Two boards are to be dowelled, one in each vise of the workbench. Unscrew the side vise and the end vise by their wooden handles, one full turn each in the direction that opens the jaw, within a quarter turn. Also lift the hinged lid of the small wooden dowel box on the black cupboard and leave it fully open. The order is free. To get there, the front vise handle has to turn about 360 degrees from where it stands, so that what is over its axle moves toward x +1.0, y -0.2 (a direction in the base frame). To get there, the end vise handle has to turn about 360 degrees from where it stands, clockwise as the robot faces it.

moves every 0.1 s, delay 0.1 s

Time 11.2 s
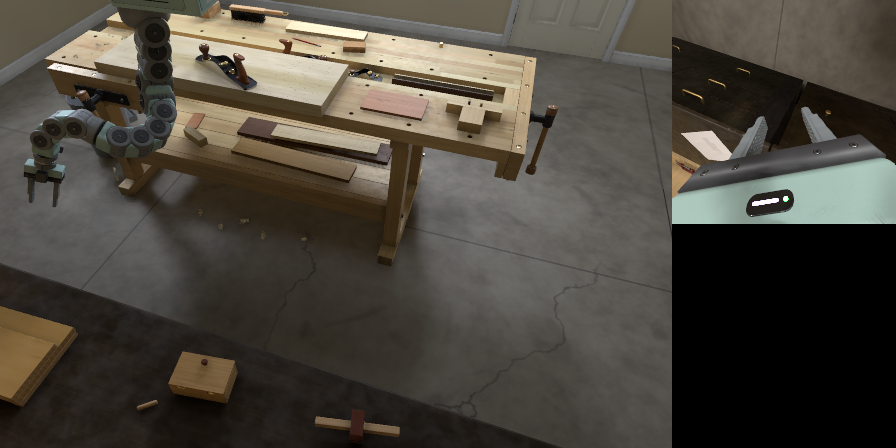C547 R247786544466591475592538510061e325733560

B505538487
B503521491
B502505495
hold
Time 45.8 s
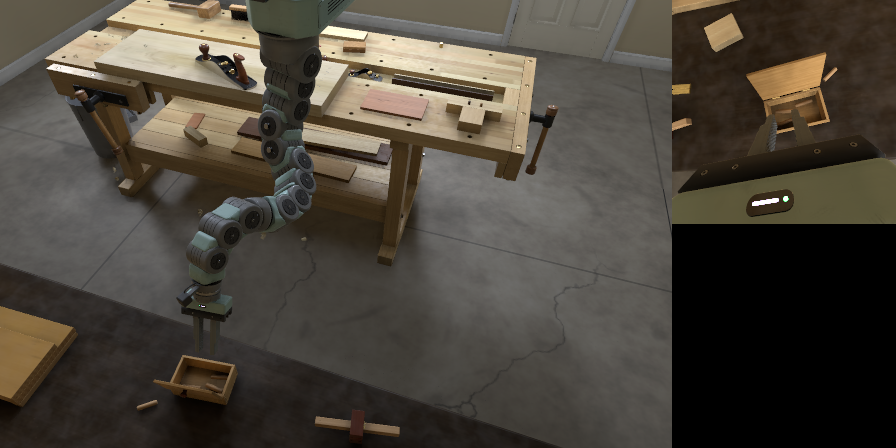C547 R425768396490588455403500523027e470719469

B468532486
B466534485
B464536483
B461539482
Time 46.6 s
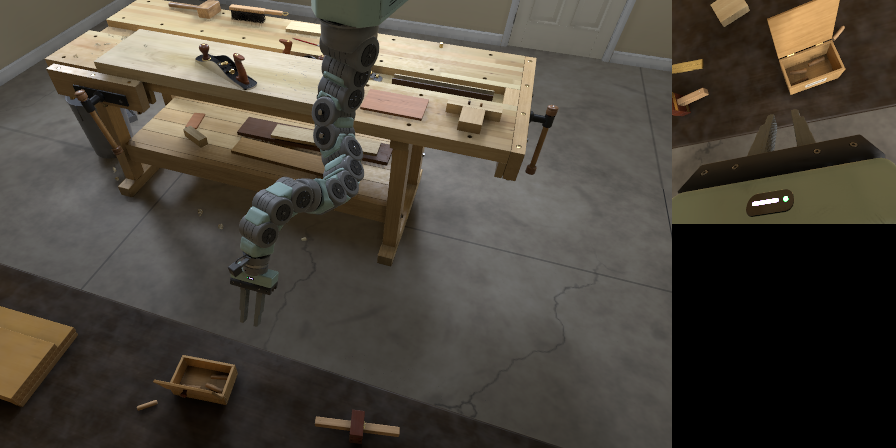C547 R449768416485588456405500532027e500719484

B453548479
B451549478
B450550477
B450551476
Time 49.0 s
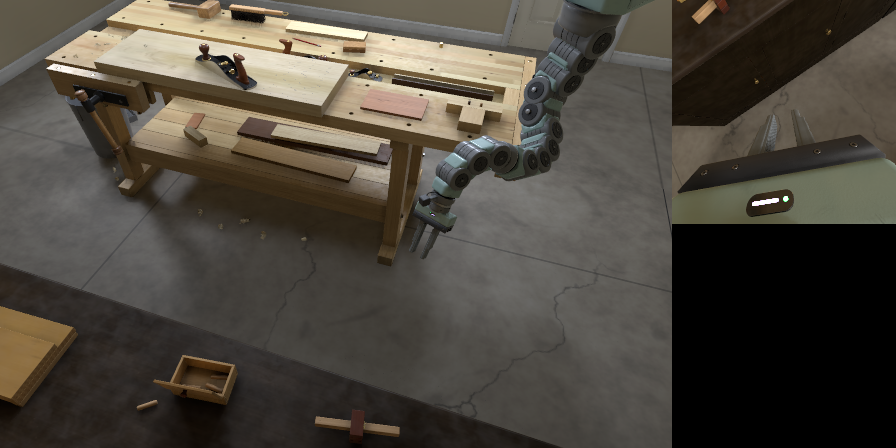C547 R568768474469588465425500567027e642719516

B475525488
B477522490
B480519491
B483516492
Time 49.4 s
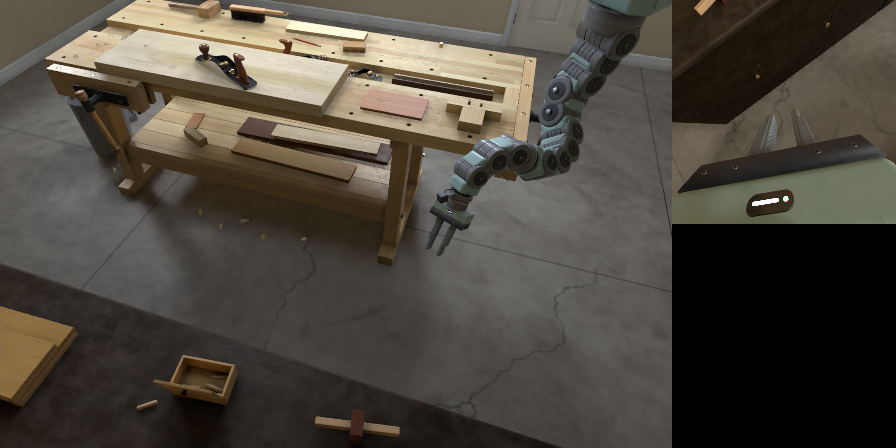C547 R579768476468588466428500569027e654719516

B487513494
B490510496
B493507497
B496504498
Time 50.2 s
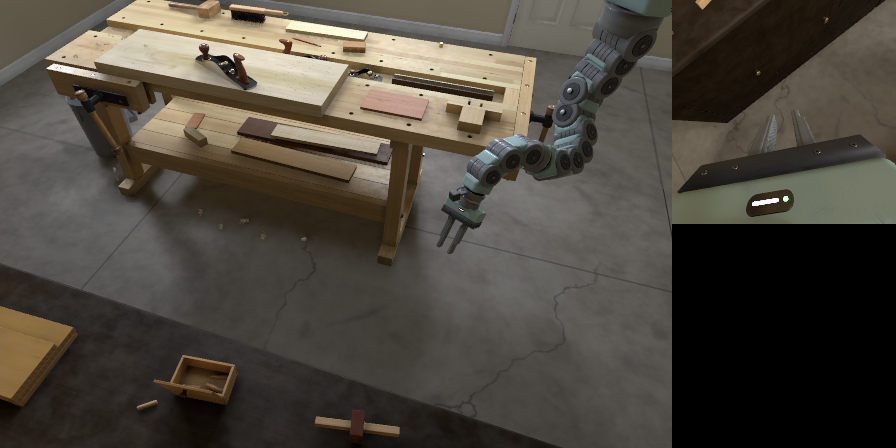C547 R585768478467588467429500571027e660719515

B490502500
B483503499
B476504499
B469505499
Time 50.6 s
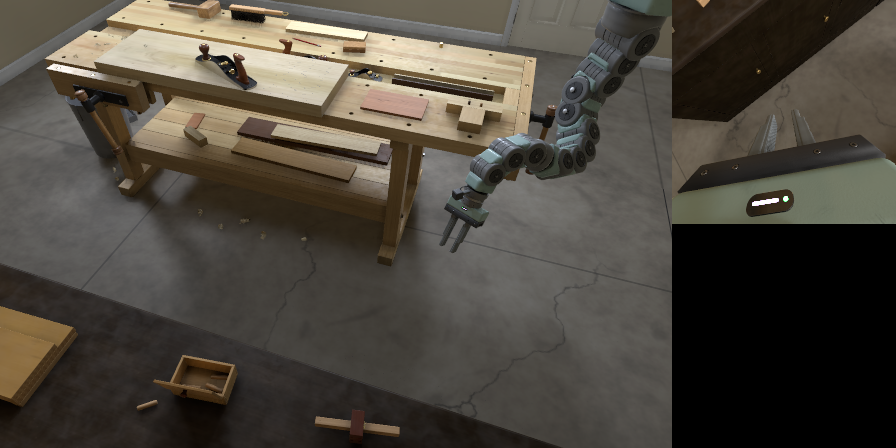C547 R588768479467588467429500571027e663719517

B463505499
B457506499
B452507499
B447508499
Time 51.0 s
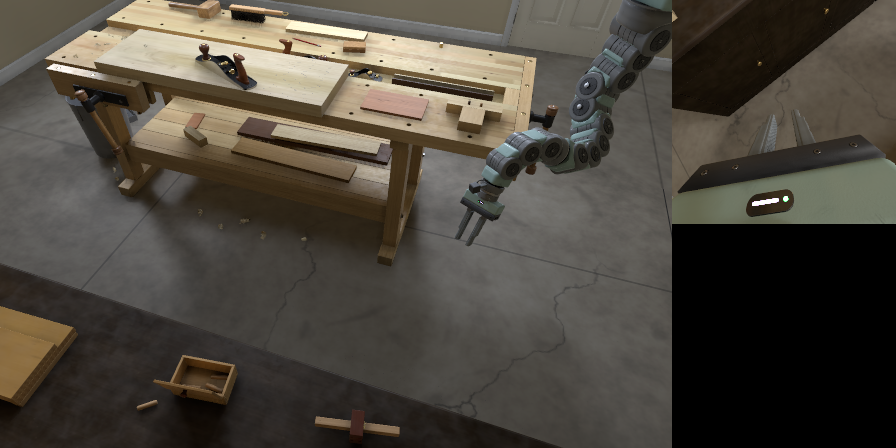C547 R602768486467588467430500571027e677719524

B443509499
B439510498
B436510498
B433510498
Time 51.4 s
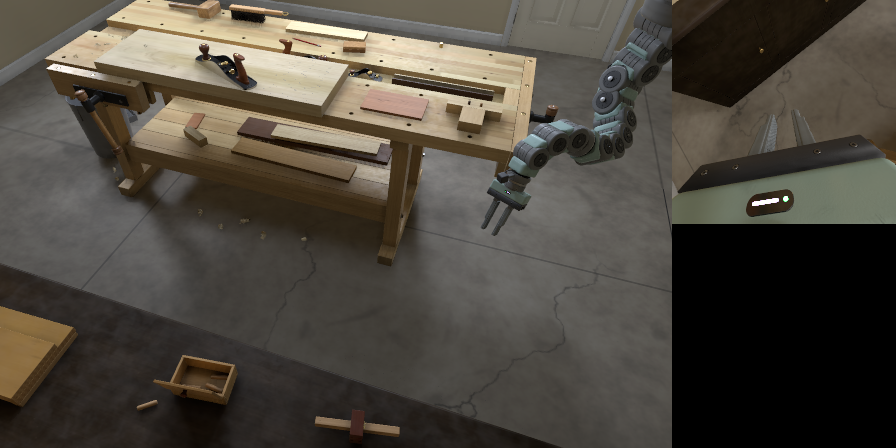C547 R628768499467588467430500571027e707719538

B431510499
B430511499
B430511498
B431511498
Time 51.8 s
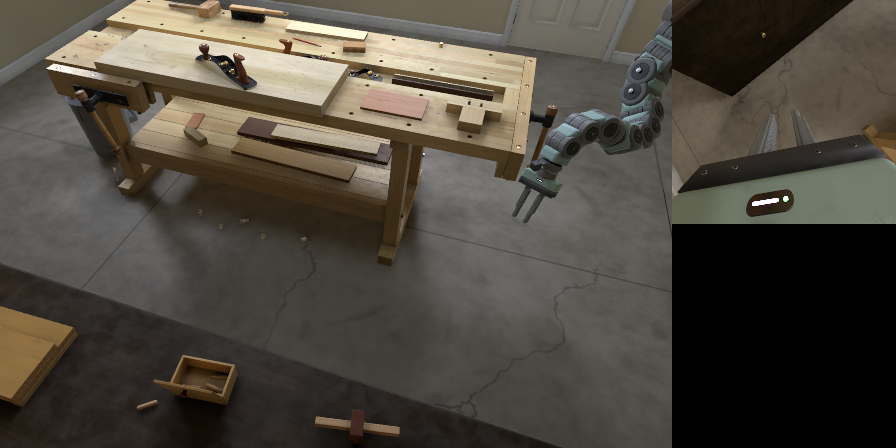C547 R656768512467588467430500572027e735719551

B432510498
B433510498
B436510498
B439509499
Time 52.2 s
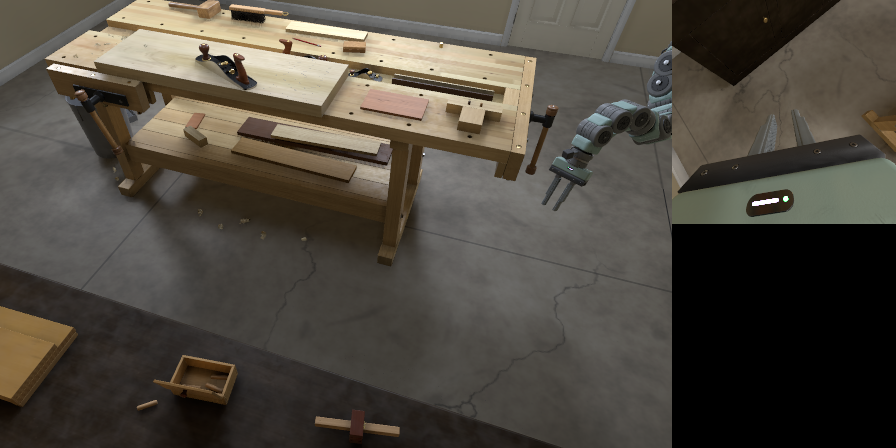C547 R680768524467588467431500572027e756719560

B443509499
B448508499
B453507499
B459506499
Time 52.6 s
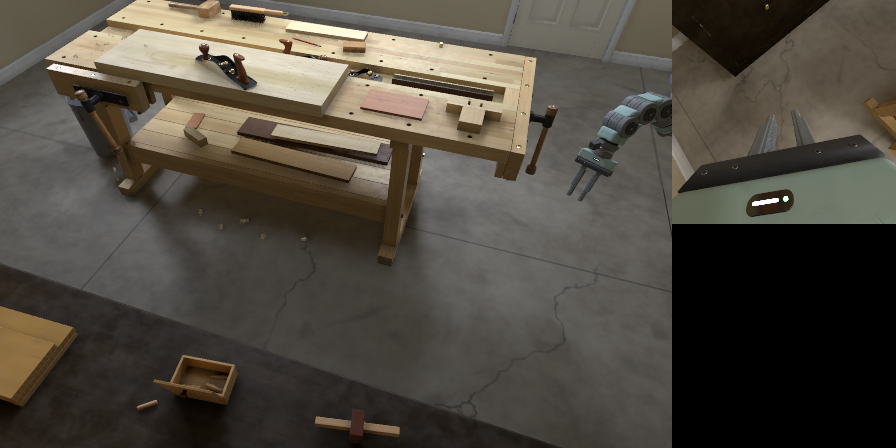C547 R704768535467588468431500572027e779719571

B465506499
B471505499
B477503499
B484502499
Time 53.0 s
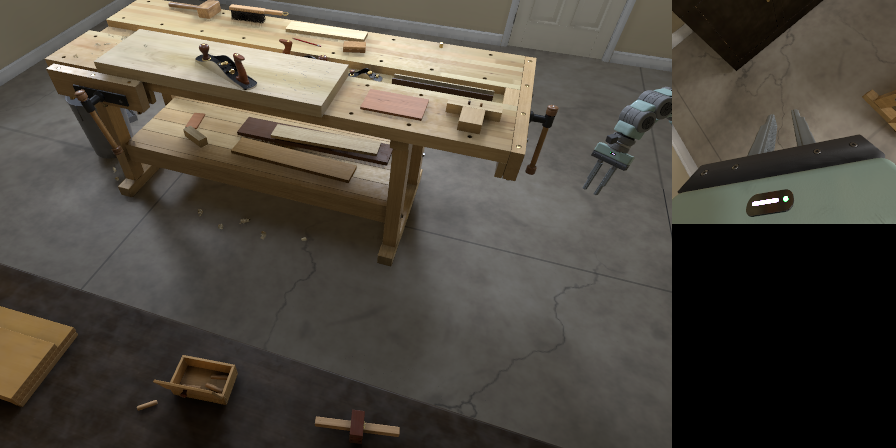C547 R719768542466588468431500572027e796719579

B492501500
hold
hold
hold
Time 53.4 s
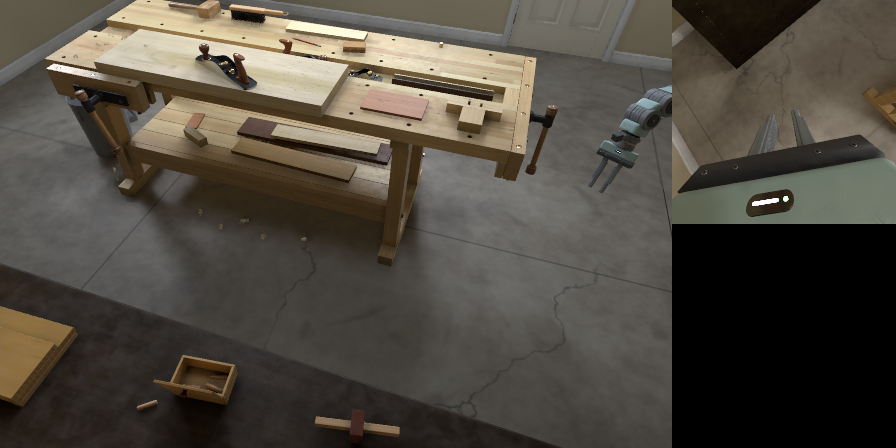C547 R722768544466588468431500572027e798719580

hold
R497509508498507499533
R494519516495515498500
R491531527491524497500
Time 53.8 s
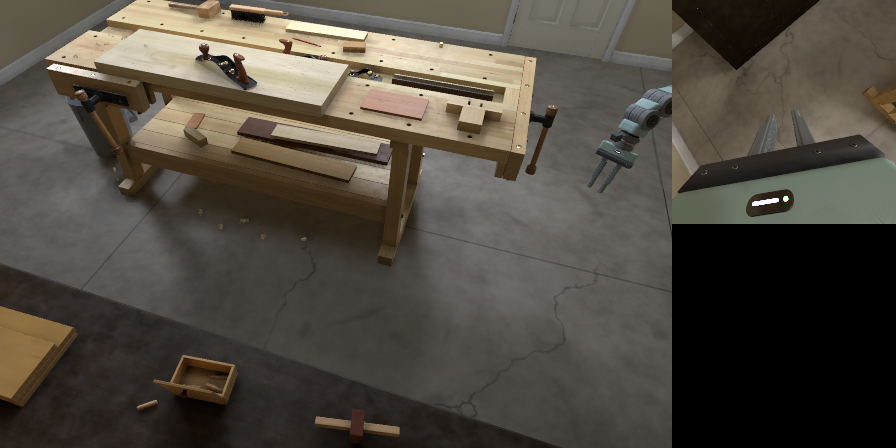C547 R721769545466588468434502575027e798719580

R489538534488531497500
R489543541486536497500
R491544544483539497500
R494543547480541498500
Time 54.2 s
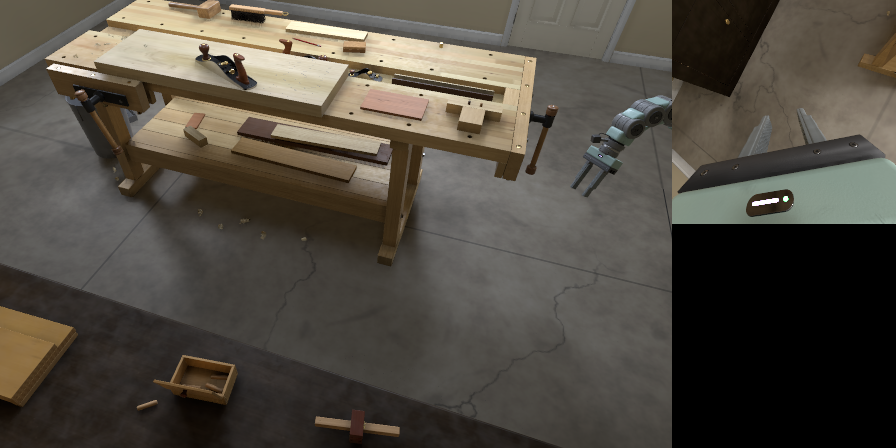C547 R717785558457585470471518594050e803729587

R498540548478541499500
R501536548477541500500
R503532547475541500500e526520512
R506527546473539501500e526518511
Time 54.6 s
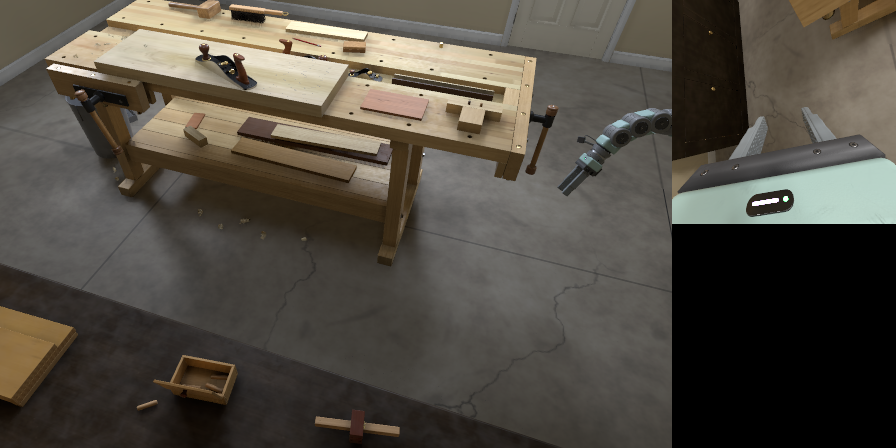C547 R716802578443578474527548584060e813738593

R508522546472538503500e524516508
R510517545470537504500e524514506
R513513544468536504500e524517507
R515510545467534504500e525519509
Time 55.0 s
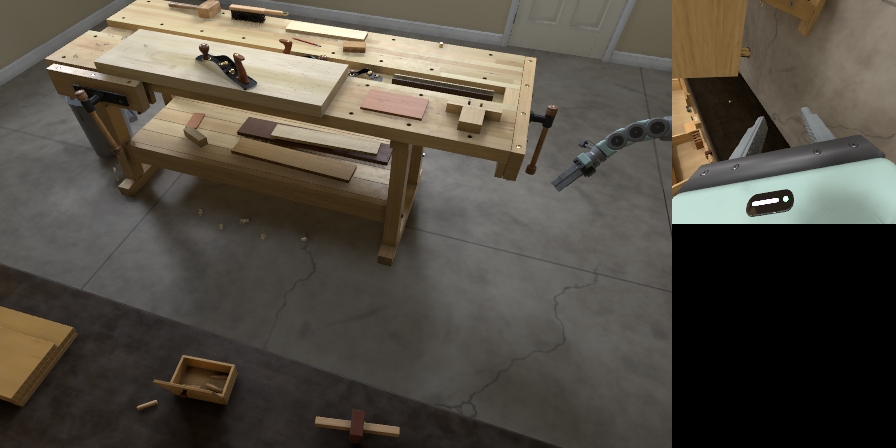C547 R720813599426564480560576522060e826747598

R516507545467533505500e525520510
R517503545466531506500
R518500546465530507500
R521498549465529508500
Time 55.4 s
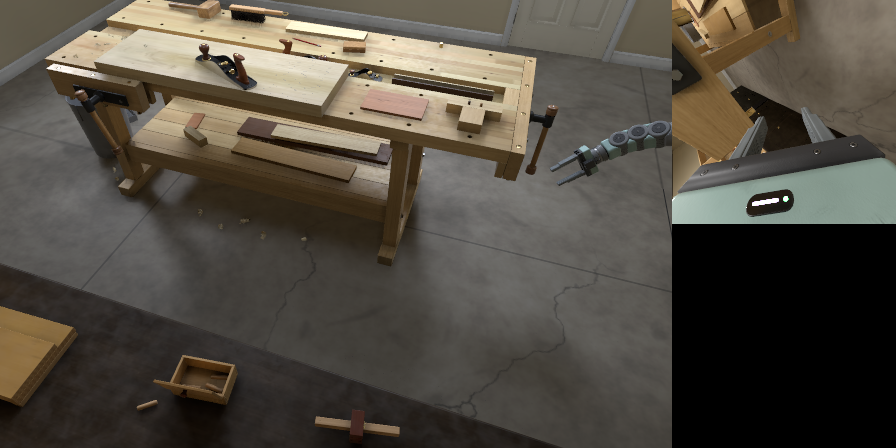C547 R727815616415552488552577463060e834754602

R523495551465528509500
R523493555465527510500
R525492557465527512500
R527490559467526513500
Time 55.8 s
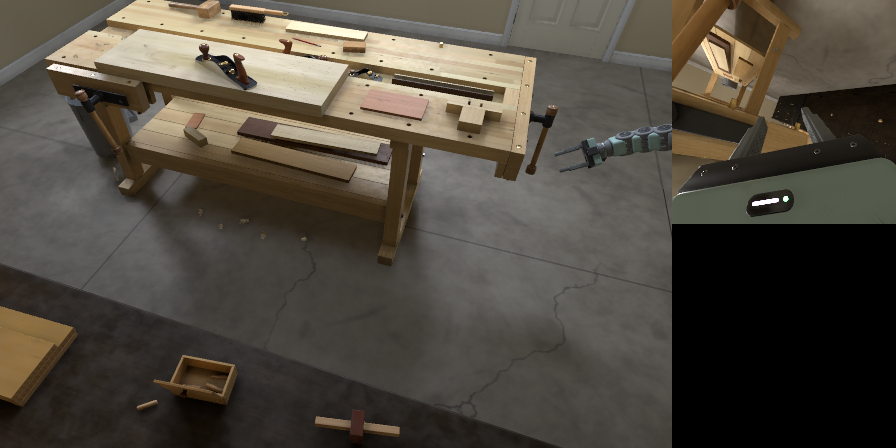C547 R737814638407537502517547414060e842759604

R528489559470523514500
R527489557474521514500e503509507
R526491551478518512500e502507507
R520492538483513510500
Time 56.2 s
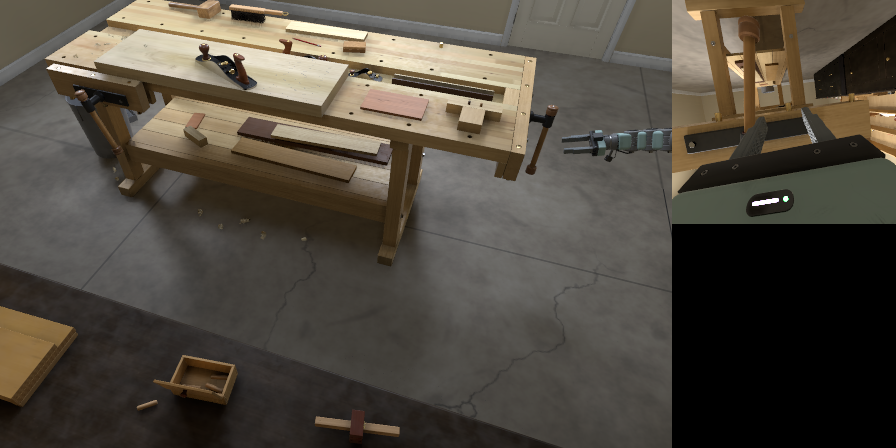C547 R751809665405522524475499403060e845764607

R514495528488510507500
R507498515494506504500
R502499504
hold
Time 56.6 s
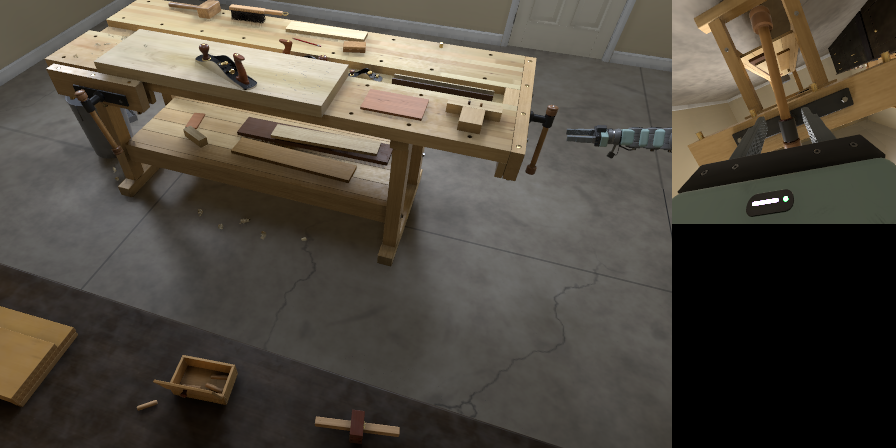C547 R756807675407517532465482408060e846765609

hold
hold
hold
R489506503500500500489
R476512507
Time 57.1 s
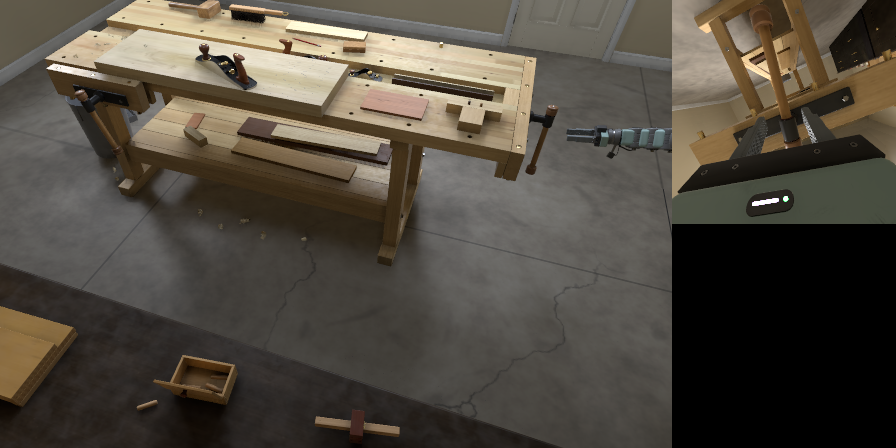C547 R756807675407517533464482408060e846765608

R464518513501500499500
R459522514
R458522513501499498500
R463519510
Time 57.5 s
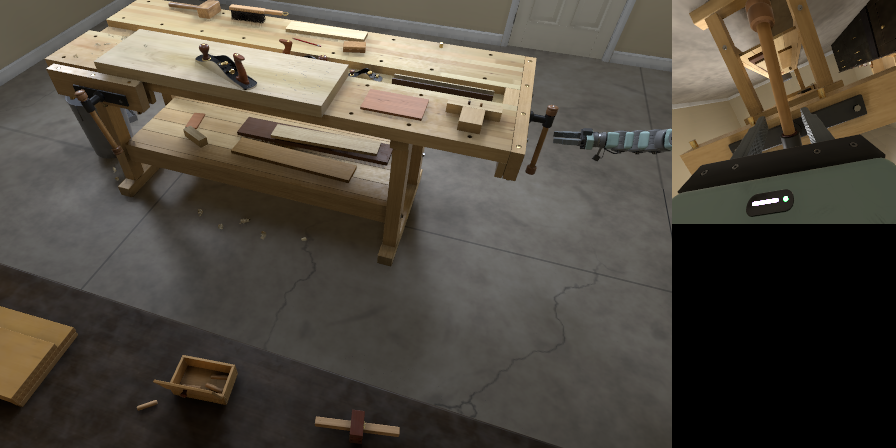C547 R742814680407516534464483408053e834769617

R472515507500498498500
R480512504
R487508504
R492505501
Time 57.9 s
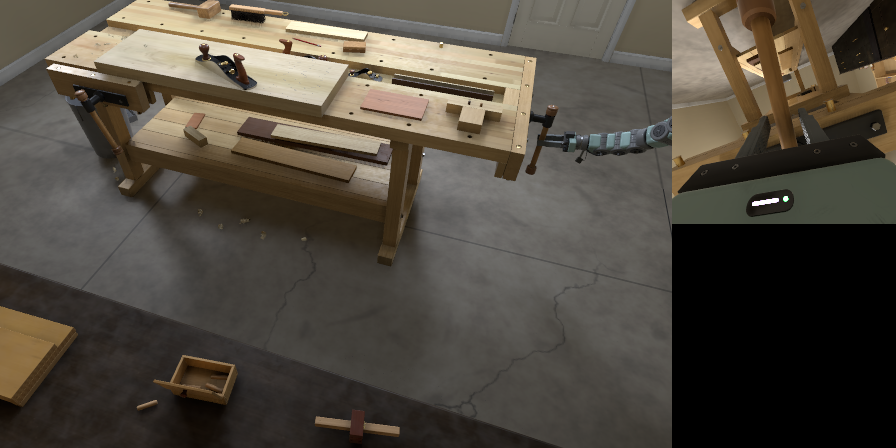C547 R729821684407516533464485408049e823771629

hold
hold
hold
hold
